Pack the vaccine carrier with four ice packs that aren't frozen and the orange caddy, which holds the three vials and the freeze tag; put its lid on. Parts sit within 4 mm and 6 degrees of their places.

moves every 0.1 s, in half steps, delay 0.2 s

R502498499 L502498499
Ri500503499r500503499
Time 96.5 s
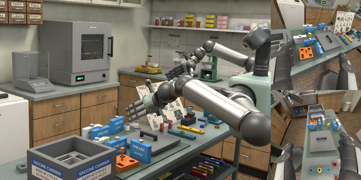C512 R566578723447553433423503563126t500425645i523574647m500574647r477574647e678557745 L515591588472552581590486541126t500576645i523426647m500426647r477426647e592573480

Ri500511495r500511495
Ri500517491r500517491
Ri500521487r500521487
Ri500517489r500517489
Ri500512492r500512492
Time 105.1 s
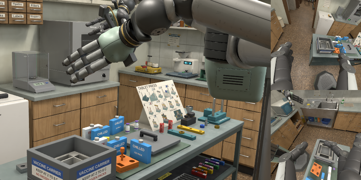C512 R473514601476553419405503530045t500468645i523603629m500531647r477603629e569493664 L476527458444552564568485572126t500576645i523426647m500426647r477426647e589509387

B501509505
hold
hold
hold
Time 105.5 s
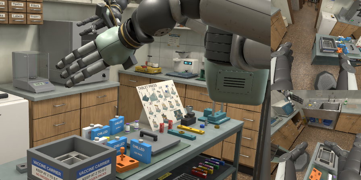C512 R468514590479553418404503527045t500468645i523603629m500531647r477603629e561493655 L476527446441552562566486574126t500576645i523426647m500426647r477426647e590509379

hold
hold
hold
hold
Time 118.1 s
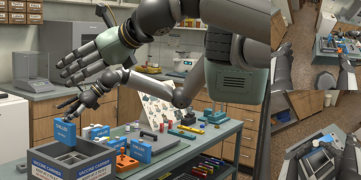C512 R435600569430566471459497591015t500483644i523589640m500516646r477589640e554582611 L476527446441552562566486574126t500576645i523426647m500426647r477426647e590509379

R499514487
R502502499
hold
hold
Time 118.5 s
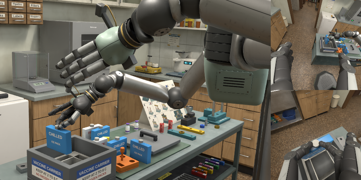C512 R432603559433565465452496587015t500483644i523589640m500516646r477589640e550581607 L476527446441552562566486574126t500576645i523426647m500426647r477426647e590509379

hold
hold
hold
R505496503
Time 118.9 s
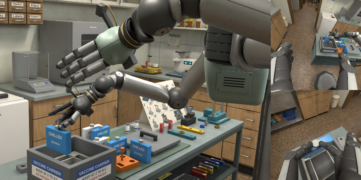C512 R432603559433565465452496587015t500483644i523589640m500516646r477589640e550581607 L476527446441552562566486574126t500576645i523426647m500426647r477426647e590509379

hold
R503498503
hold
hold
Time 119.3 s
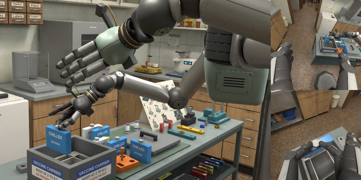C512 R432603559433565465452497587015t500483644i523589640m500516646r477589640e550582607 L476527446441552562566486574126t500576645i523426647m500426647r477426647e590509379

R501516502498498501500
R499538504496498501500
R499560504
R501572502
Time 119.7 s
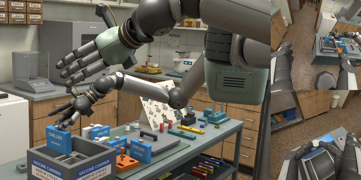C512 R432605559433565464451497587015t500483644i523589640m500516646r477589640e551582607 L476527446441552562566486574126t500576645i523426647m500426647r477426647e590509379

R504568501500500502500
R504558501
R504544499
R504534501
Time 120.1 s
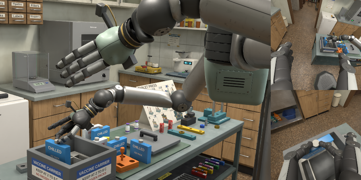C512 R432620559433564463451498587015t500483644i523589640m500516646r477589640e554584606 L476527447441552562566486574126t500576645i523426647m500426647r477426647e590509379

R501538502
R506552501
R504544501e499500496
R504534501t500516493m500476489e497498497
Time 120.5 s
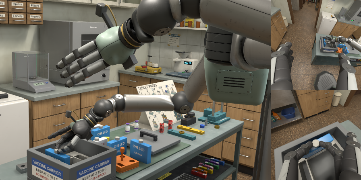C512 R432630559432564463451498587015t500483644i523589640m500516646r477589640e556586604 L476527446441552562566486574126t500576645i523426647m500426647r477426647e590509379

R501518502e497500497
hold
hold
hold
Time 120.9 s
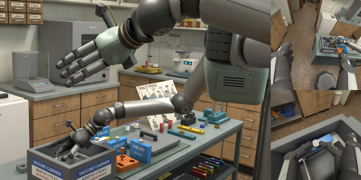C512 R432638559432564463451498587015t500483644i523589640m500516646r477589640e556586603 L476527446441552562566486574126t500576645i523426647m500426647r477426647e590509379

Rt500512495m500482492
Rt500504499m500494498
Rt500499500m500501500
hold
Rt500499500
Rm500501500
R502498500t500497500m500502500
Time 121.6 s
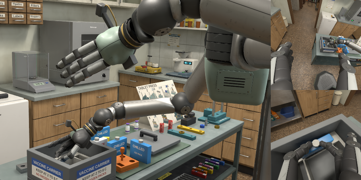C512 R432638559432564463451498587019t500481645i523589640m500518646r477589640e556586603 L476527446441552562566486574126t500576645i523426647m500426647r477426647e590509379

R502494500t500492500i500504497m500507500r500504497
R502478500t500487500i500507495m500510500r500507495
R503456505t500488500m500511500
R507436520500506500500t500492500i500507494r500507494
R513430538500512500500i500505495r500505495
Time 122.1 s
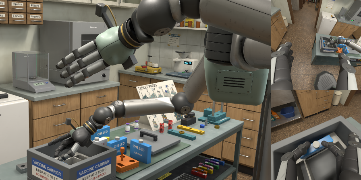C512 R432635559432564463451498587034t500473645i523593637m500525646r477593637e556586603 L476527446441552562566486574126t500576645i523426647m500426647r477426647e590509379

R521454567500520500500
R525484591500528500500i500504497r500504497e544502531
R529500602500532500500e550502531
R528502604500534500500e550504524
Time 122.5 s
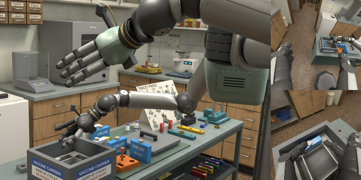C512 R435624570429564472462498592045t500468645i523595636m500531646r477595636e560586607 L476527446441552562566486574126t500576645i523426647m500426647r477426647e590509379

R529504602500534500500i500504496r500504496e546504522
R528504604500534500500i500504496r500504496e542502521
R527502601500532500500e537498517
R528504604500532500500e535498515
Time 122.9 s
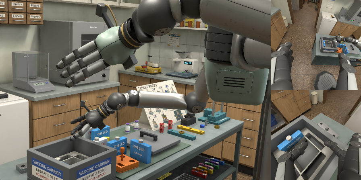C512 R440625593424565491486498599046t500467645i523599633m500531646r477599633e571587614 L476527447441552562566486574126t500576645i523426647m500426647r477426647e590509379

R528504604500532500500e532498514
R529504602500534500500e526496512
R529504602502534500500e521494513
R526504603502534500500e516494512
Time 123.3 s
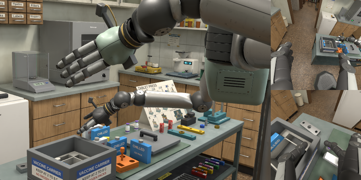C512 R446626616424565509511498599046t500467645i523598633m500531646r477598633e579586617 L476527447441552562566486574126t500576645i523426647m500426647r477426647e590509379

R526506603500534500500e510496511
R526502603500532500500e506494510
R526504603500532500500e502494511
R527504601500534500500e495494511
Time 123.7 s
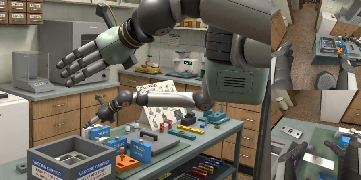C512 R451627639429565528536498593046t500467645i523598633m500531646r477598633e583585620 L476527447441552562566486574126t500576645i523426647m500426647r477426647e590509379

R527504601500534500500e491494510
R525502601502532500500e485490511
R524508596502532499500e481490510
R523514590500530498500e475492508
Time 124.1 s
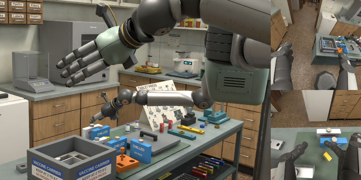C512 R457628662439565545558498582046t500467645i523598633m500531646r477598633e582584622 L476527447441552562566486574126t500576645i523426647m500426647r477426647e590509379

R518528562500520500500e479496501
R510536533500512500500e484498498
R506524510e490500498
R504506501
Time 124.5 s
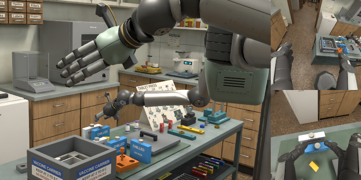C512 R461634679448565555571497570046t500467645i523598633m500531646r477598633e578582624 L476527447441552562566486574126t500576645i523426647m500426647r477426647e590509379

hold
hold
hold
hold
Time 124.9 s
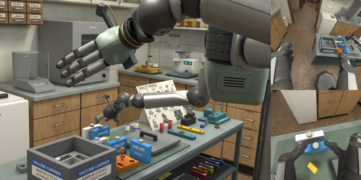C512 R461635680449565556572497569046t500467645i523598633m500531646r477598633e577582623 L476527447441552562566486574126t500576645i523426647m500426647r477426647e590509379

hold
hold
R500498500
hold
R500500500
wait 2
R502512500501500502500t500501500m500499500
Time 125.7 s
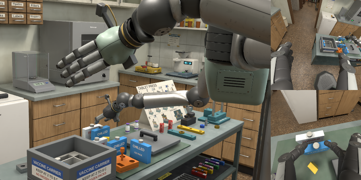C512 R461636680449565556572497569046t500467645i523598633m500531646r477598633e576582623 L476527447441552562566486574126t500576645i523426647m500426647r477426647e590509379

R500526500t500505500m500495500
R500528498t500508500m500492500
R500522498t500511500m500489500
R502518500t500512500m500489500
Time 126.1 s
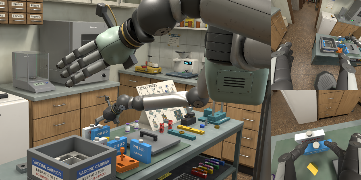C512 R460639680449565557572497569044t500468645i523598633m500530646r477598633e576583622 L476527447441552562566486574126t500576645i523426647m500426647r477426647e590509379

R504510501t500502500m500498500
R504504501t500508498i500502498m500488496r500502498
Rt500514495i500499500m500478491r500499500
Rt500521491i500497503m500469485r500497503
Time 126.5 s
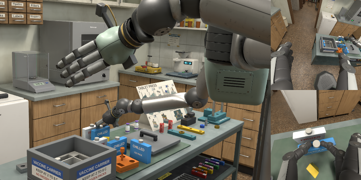C512 R460642679448564557572497569023t500479645i523598633m500520647r477598633e574583621 L476527447441552562566486574126t500576645i523426647m500426647r477426647e590509379

Rt500518492i500496503r500496503
R500496498t500518492i500496503r500496503
R500476498i500496503r500496503
R500448498t500515494i500495503m500476489r500495503
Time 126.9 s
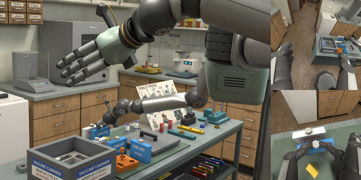C512 R460643680448564557572497569015t500482643i523594636m500516645r477594636e574583621 L476527447441552562566486574126t500576645i523426647m500426647r477426647e590509379

R498418491t500517493i500497502m500474487r500497502e516490518
R495404478t500518493m500472487e512490517
R489404460i500497502r500497502e502494509
R484416447i500497501r500497501e493496502
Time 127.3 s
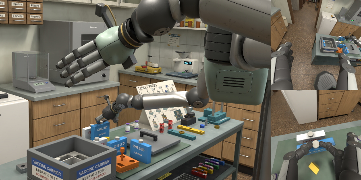C512 R460633678449565556572497569015t500482643i523588640m500516645r477588640e577582623 L476527447441552562566486574126t500576645i523426647m500426647r477426647e590509379

R476428430500498500500e484496500
R470444419e473494502
R468458410t500518492i500495502m500472486r500495502e466490504
R469466406i500494503r500494503
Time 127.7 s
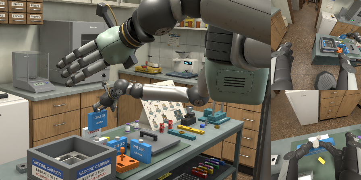C512 R456615667448565556572497569015t500482644i523585642m500515646r477585642e576581624 L476527447441552562566486574126t500576645i523426647m500426647r477426647e590509379

R469476406i500493503r500493503
R468482404
R468484402499500498500
R470484404
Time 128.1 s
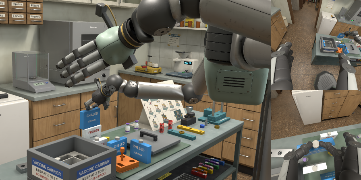C512 R449608647448564556572497570015t500482644i523580644m500515646r477580644e568579625 L476527447441552562566486574126t500576645i523426647m500426647r477426647e590509379

R468482402
R468482404
R467484406
R470484404
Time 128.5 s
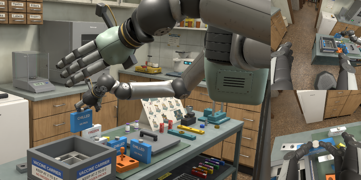C512 R441605626449565557572496569015t500482644i523578645m500515646r477578645e554573624 L476527447441552562566486574126t500576645i523426647m500426647r477426647e590509379

R470486404
R468488402498498500500
R471494408
R473500415
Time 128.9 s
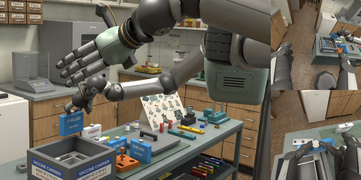C512 R434602604449565557572496569015t500482644i523578645m500515646r477578645e539567617 L476527447441552562566486574126t500576645i523426647m500426647r477426647e590509379

R481510436e470496454
R491518461
R499514485
R502504499
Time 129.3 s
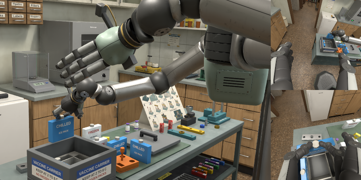C512 R428602587449565556571496570015t500482644i523578645m500515646r477578645e529565605 L476527446441552562566486574126t500576645i523426647m500426647r477426647e591509379

hold
hold
hold
hold
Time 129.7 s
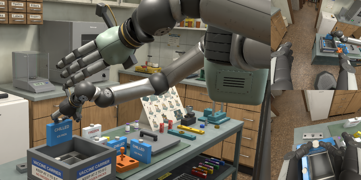C512 R427605584449565556571496570015t500482644i523578645m500515646r477578645e529566603 L476527447441552562566486574126t500576645i523426647m500426647r477426647e591509379

hold
hold
R505496503
hold
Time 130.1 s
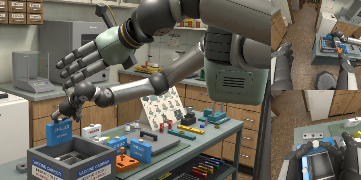C512 R427605584449565556571496570015t500482644i523578645m500515646r477578645e529566603 L476527446441552562566486574126t500576645i523426647m500426647r477426647e591509379

hold
hold
R504514507502504500500
R503534513502506500500
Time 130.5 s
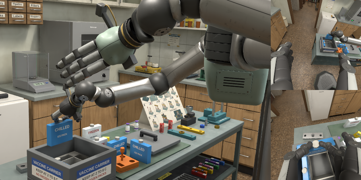C512 R427605584449565556571496570015t500482644i523578645m500515646r477578645e529566604 L476527447441552562566486574126t500576645i523426647m500426647r477426647e591509379

R502556509
R503570503
R506568501
R504552501
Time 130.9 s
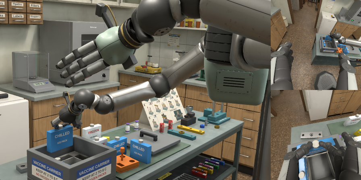C512 R427614586450564558573495568015t500482644i523578645m500515646r477578645e529568601 L476527446441552562566486574126t500576645i523426647m500426647r477426647e590509379

R504542501
R502534500
R504538501
R504546501
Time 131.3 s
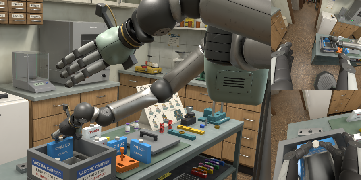C512 R427625586450564558573495568015t500482644i523578645m500515646r477578645e532572596 L476527446441552562566486574126t500576645i523426647m500426647r477426647e591509379

R504542501
R504534501e504510468
R504518501
hold
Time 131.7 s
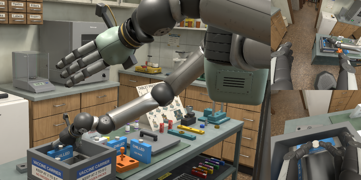C512 R427636586450564558573495568015t500482644i523578645m500515646r477578645e533575591 L476527446441552562566486574126t500576645i523426647m500426647r477426647e590509379

R504502501
hold
Rt500513495m500478490
R501500502t500504498m500492497
Rt500499500m500500501
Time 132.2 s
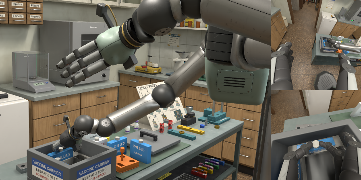C512 R427637586450564558573496568015t500483644i523578645m500516646r477578645e533576588 L476527446441552562566486574126t500576645i523426647m500426647r477426647e590509379

Rm500501500
Rt500499500
Rt500499500m500500499
Rt500496500i500502499m500502499r500502499
Rt500491501i500509496m500508500r500509496
R502496500t500485501i500513493m500513500r500513493
R502480500t500482501i500517490m500511501r500517490
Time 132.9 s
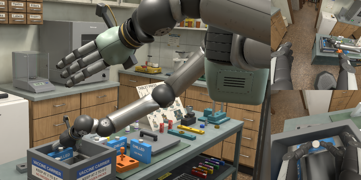C512 R427637586450564558573496568021t500480644i523579644m500519646r477579644e533576588 L476527446441552562566486574126t500576645i523426647m500426647r477426647e590509379

R503458503i500515490r500515490
R505432503t500496500i500512491r500512491
R511418507500496500500t500502500
R530432520502484500500i500504497r500504497
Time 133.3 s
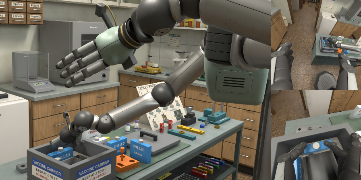C512 R427631586450564558573495568048t500464645i523597634m500530646r477597634e533575590 L476527446441552562566486574126t500576645i523426647m500426647r477426647e590509379

R554458532501472502500i500502498r500502498
R567484537501466502500e584516601
R567500539501466502500e600520586
R565506538501466504500e611522570
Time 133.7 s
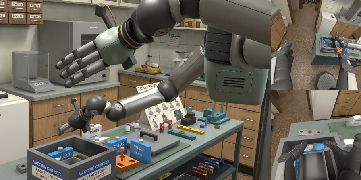C512 R435619590441564550562496579046t500467645i523602630m500531647r477602630e539574607 L476527446441552562566486574126t500576645i523426647m500426647r477426647e590509379

R565506537501464504500e620518558
R565506537501464502500e625508553
R565506538500464502500e615492551
R565506538500464500500e604476554
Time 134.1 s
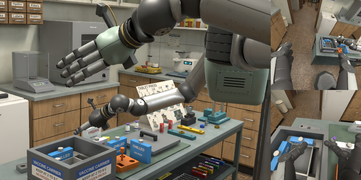C512 R447621597430563535542496591046t500467645i523602629m500531647r477602629e563578624 L476527447441552562566486574126t500576645i523426647m500426647r477426647e590509379

R567506539499464496500e589460559
R561508536498464493500e568446558
R561508536498464491500e554436558
R561506536499466487500e540430555
